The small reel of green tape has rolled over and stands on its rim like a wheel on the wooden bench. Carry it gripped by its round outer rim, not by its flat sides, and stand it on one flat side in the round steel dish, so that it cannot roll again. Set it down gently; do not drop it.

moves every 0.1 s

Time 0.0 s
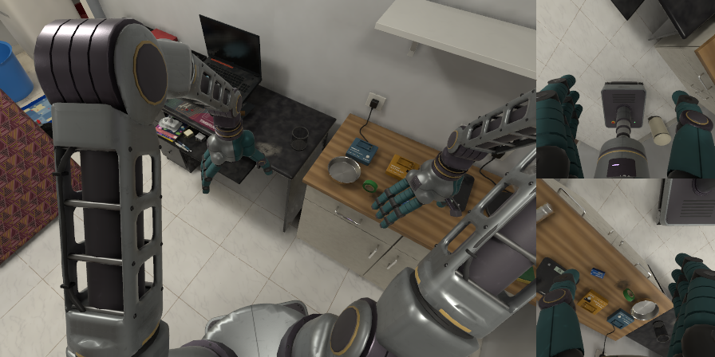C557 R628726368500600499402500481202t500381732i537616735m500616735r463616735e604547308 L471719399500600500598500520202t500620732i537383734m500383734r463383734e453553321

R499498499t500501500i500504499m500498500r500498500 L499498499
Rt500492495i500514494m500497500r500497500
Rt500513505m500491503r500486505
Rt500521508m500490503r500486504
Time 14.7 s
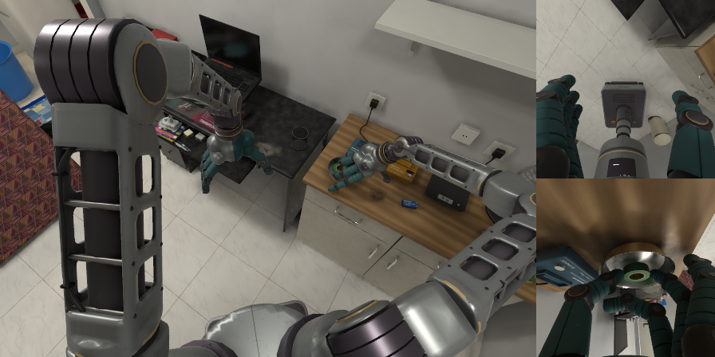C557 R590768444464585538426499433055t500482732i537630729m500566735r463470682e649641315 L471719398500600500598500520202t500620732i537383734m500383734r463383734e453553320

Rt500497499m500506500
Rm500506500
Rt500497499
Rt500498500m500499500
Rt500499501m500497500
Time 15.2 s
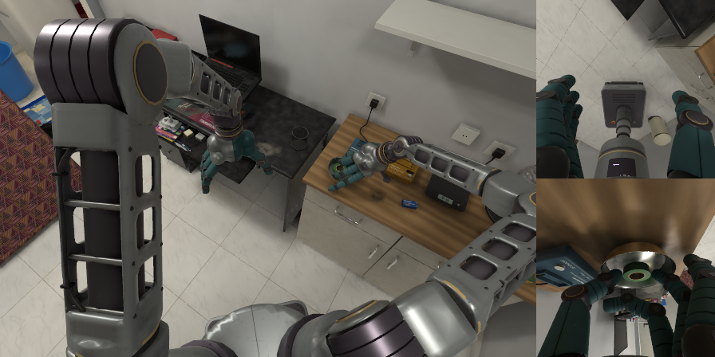C557 R590768444464585538426498433064t500478731i537630729m500571735r463470682e648642316 L471719398500600500598500520202t500620732i537383734m500383734r463383734e453553320

Rt500501501m500496500
Rm500498500
Rt500502501
Rm500501500
Rt500502501
Rt500501500
Rt500501499
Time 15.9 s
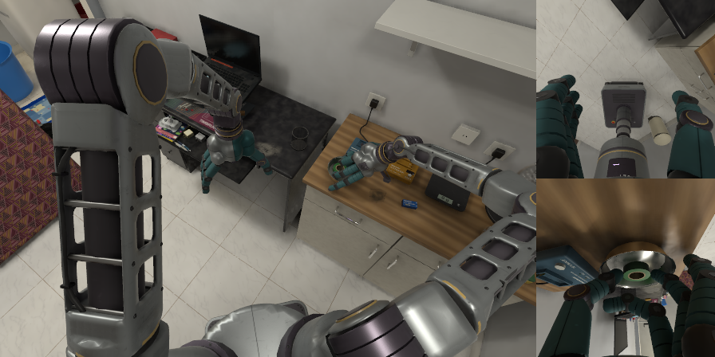C557 R590768444464585538426499433060t500480733i537630729m500569735r463470682e649641316 L471719398500600500598500520202t500620732i537383734m500383734r463383734e453553320

R499496498500500501500t500499498
R500491498t500498499
R500482498
R500473498
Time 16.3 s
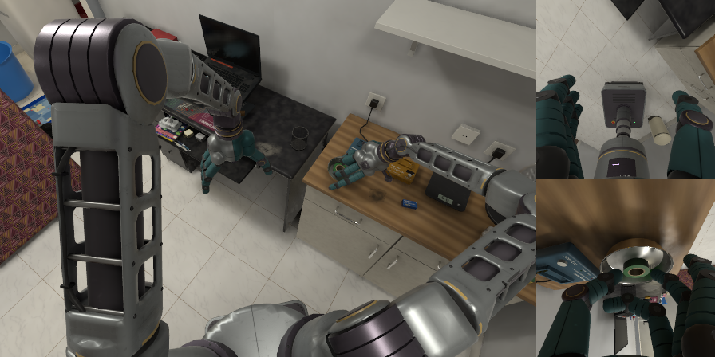C557 R590765444463585539426498433061t500479731i537630729m500569735r463470682e649640314 L471719398500600500598500520202t500620732i537383734m500383734r463383734e453553320

R500465497t500500501
R502459495m500501500
R506456493m500501499
R509457489
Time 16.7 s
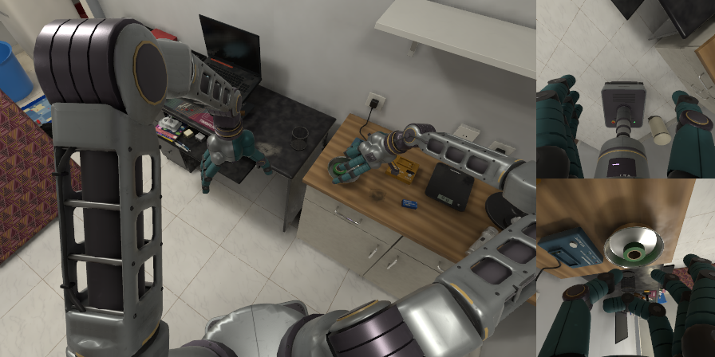C557 R592748442464585539425499434062t500479732i537630729m500569735r463470682e651629311 L471719398500600499598500520202t500620732i537383734m500383734r463383734e453553320

R510462488
R509469489m500501500
R506480492
R503490496
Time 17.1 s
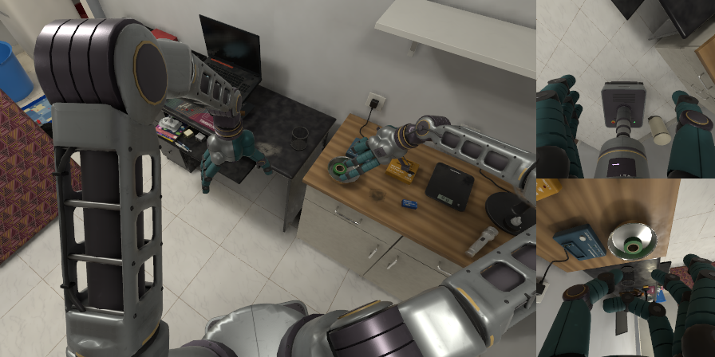C557 R596738438464585539426499433062t500479732i537630729m500570735r463470682e653620305 L471718399500600500598500520202t500620732i537383734m500383734r463383734e453553321

hold
hold
hold
hold
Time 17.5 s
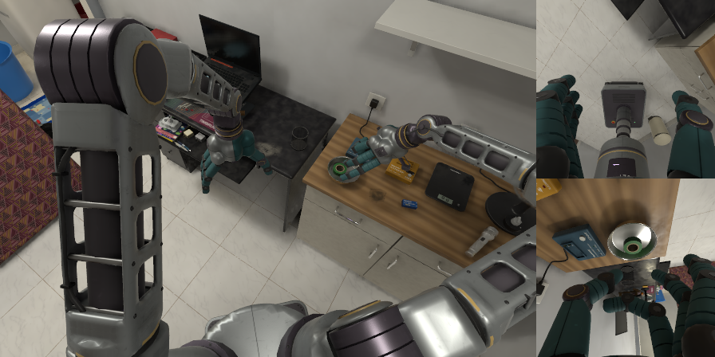C557 R596738438463585538426498433062t500479732i537630729m500570735r463470682e653621305 L471719398500600500598500520202t500620732i537383734m500383734r463383734e453553320

hold
hold
hold
hold
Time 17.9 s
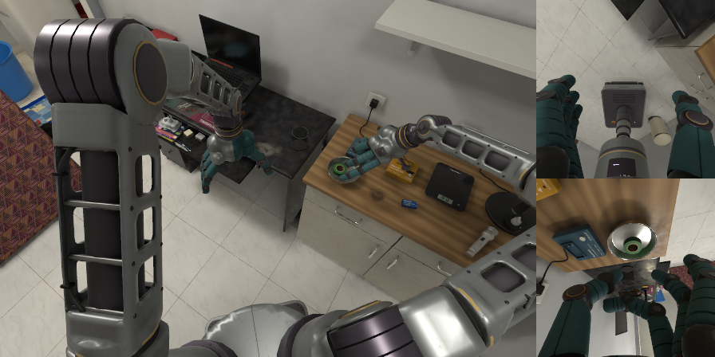C557 R596738438463585538426498433062t500479732i537630729m500570735r463470682e653621305 L471719398500600500598500520202t500620732i537383734m500383734r463383734e453553320

hold
hold
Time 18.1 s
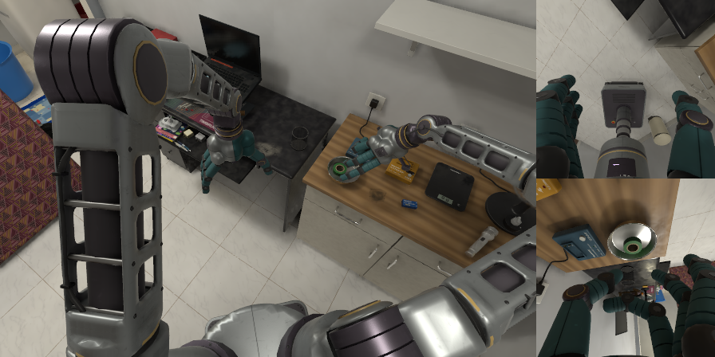C557 R596738438463585538426498433062t500479732i537630729m500570735r463470682e653621305 L471719398500600500598500520202t500620732i537383734m500383734r463383734e453553320

hold
hold
hold
hold
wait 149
done
